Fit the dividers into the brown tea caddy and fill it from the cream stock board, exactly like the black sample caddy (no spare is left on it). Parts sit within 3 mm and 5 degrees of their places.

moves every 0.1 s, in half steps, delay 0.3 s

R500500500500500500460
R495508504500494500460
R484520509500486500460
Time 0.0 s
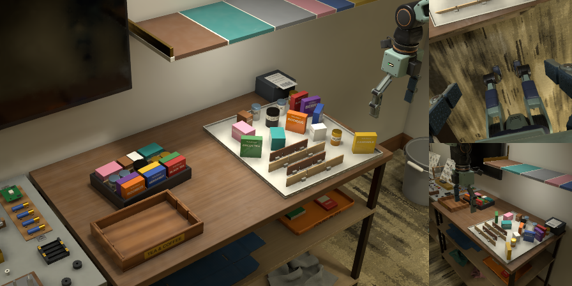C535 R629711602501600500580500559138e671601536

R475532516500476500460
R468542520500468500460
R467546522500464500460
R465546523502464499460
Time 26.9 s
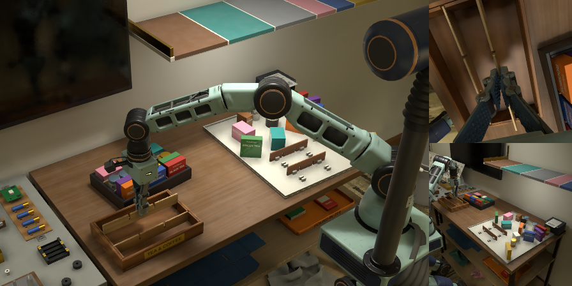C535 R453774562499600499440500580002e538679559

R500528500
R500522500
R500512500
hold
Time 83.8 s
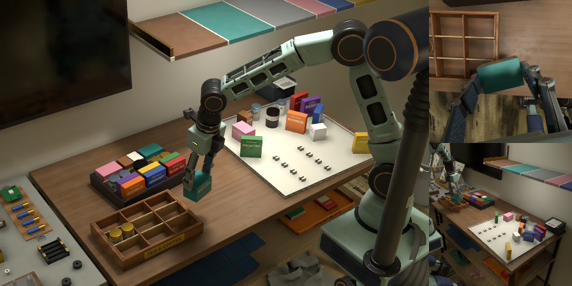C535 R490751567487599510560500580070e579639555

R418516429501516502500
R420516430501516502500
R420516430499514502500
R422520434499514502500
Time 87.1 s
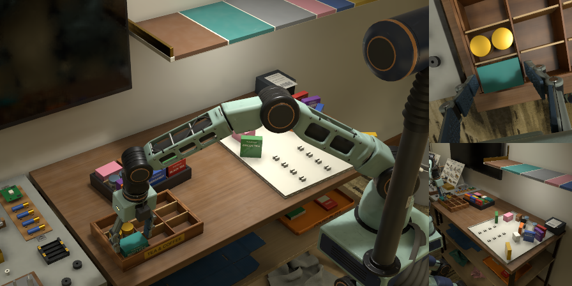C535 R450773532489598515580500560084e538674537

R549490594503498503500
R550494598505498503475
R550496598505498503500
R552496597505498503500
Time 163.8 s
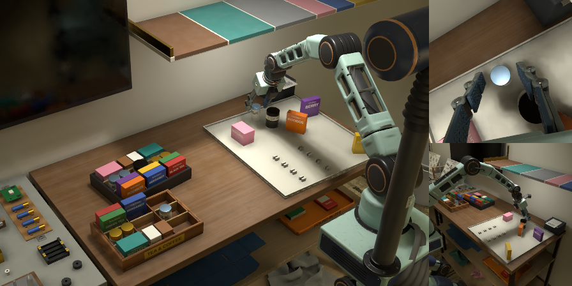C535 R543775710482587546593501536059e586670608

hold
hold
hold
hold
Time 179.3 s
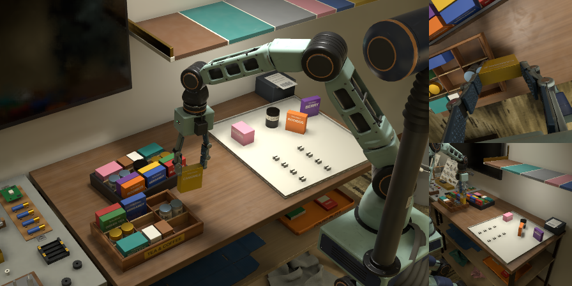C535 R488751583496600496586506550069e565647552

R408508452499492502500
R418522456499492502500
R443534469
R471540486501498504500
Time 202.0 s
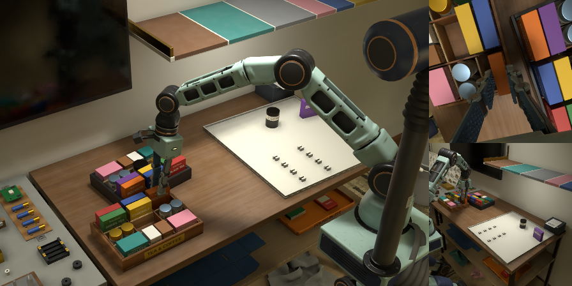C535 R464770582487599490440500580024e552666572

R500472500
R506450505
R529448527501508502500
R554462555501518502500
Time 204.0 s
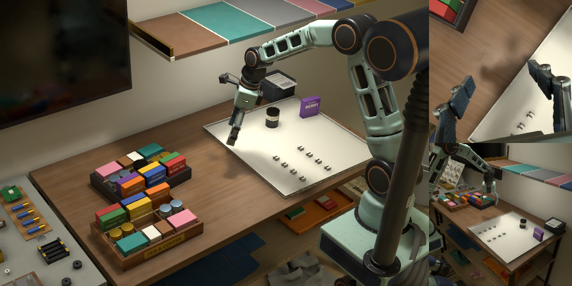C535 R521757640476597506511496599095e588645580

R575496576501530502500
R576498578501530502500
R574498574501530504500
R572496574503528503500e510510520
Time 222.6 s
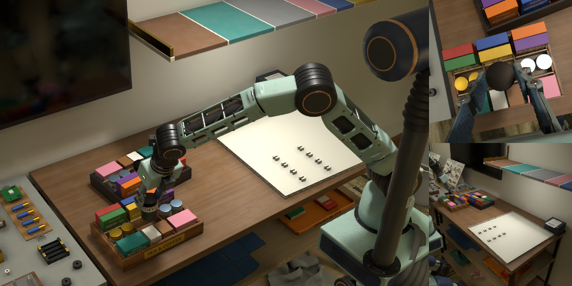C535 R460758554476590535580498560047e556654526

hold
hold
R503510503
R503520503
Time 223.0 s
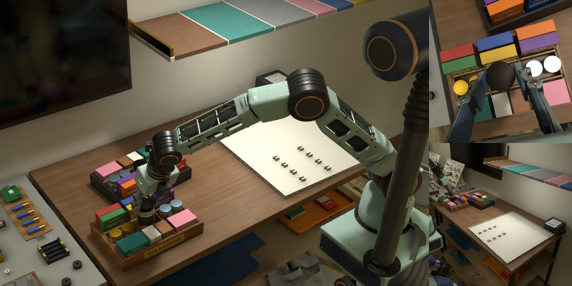C535 R458763555475590535580499560047e552658526

R501532504
R500536500
R502538499
R500534500
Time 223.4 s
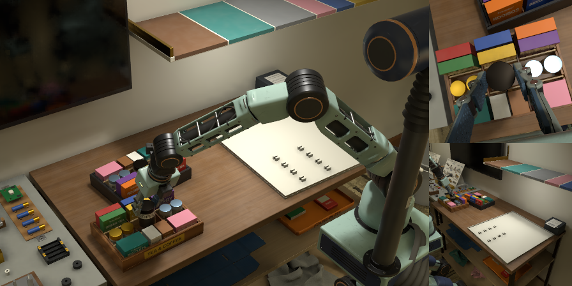C535 R458766555475590535580499560047e552658526

R500520500
hold
hold
hold
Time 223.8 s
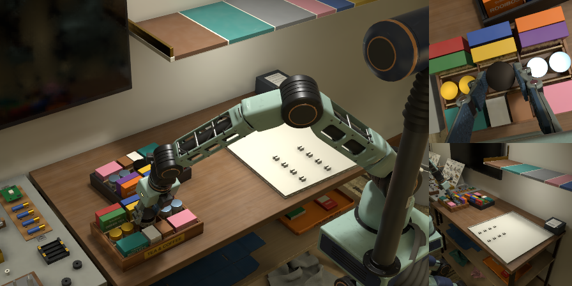C535 R458774555476590535580498560047e549662525

hold
R499500498500500500510
hold
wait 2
R500496500
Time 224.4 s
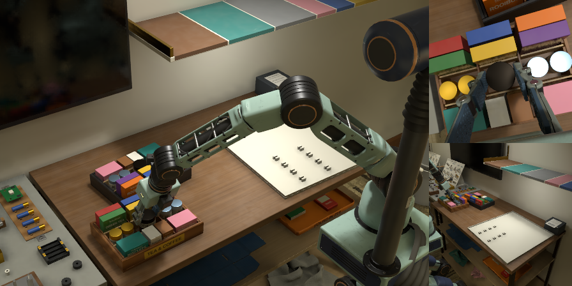C535 R458774555475590535580499560050e549662525

R500476500
R501454498
R512442484
R524438468
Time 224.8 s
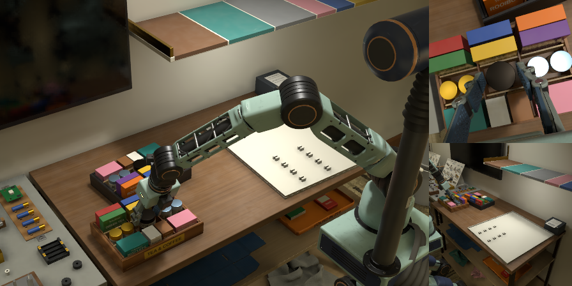C535 R458774555475590535580499560058e549662525

R537446451
R548458438
R554468429
R554470429
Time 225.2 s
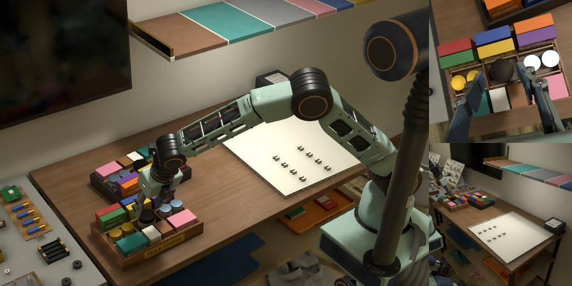C535 R461762551475590535580499560058e555655524

R549474435
R547476436
R539480449
R527486465
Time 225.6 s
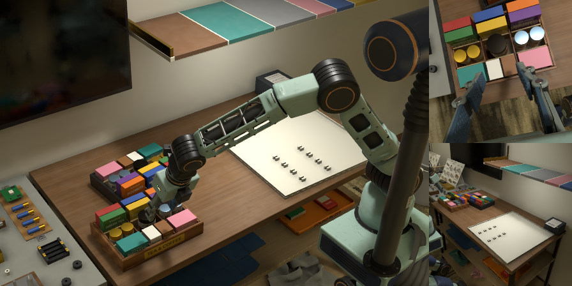C535 R472754537475590535580499560058e566648519

R514494483
R503498495
hold
hold
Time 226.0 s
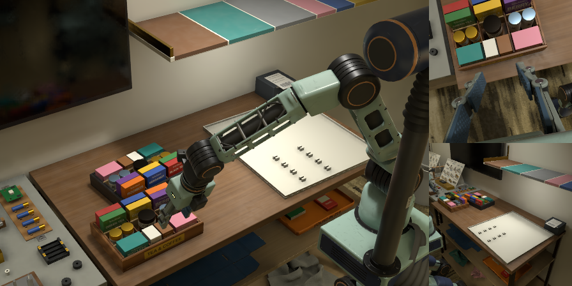C535 R480749526475590535580499560058e574644516

hold
hold
hold
hold
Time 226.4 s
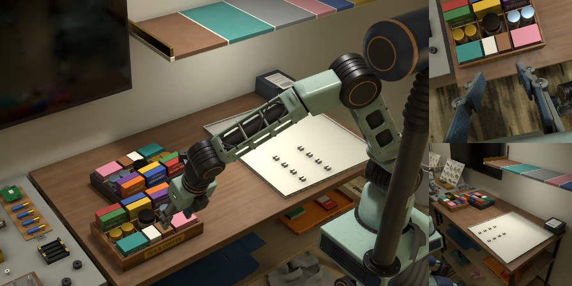C535 R481749525475590535580498560058e574644516

hold
hold
hold
hold
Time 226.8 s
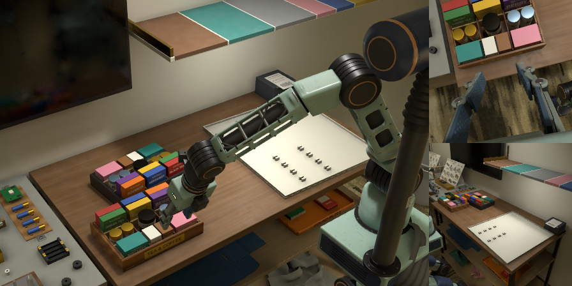C535 R481749525475590535580498560058e574644516

hold
hold
hold
hold
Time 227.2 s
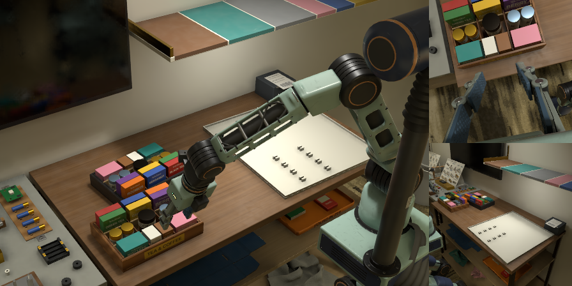C535 R481749525475590535580498560058e574644516

done
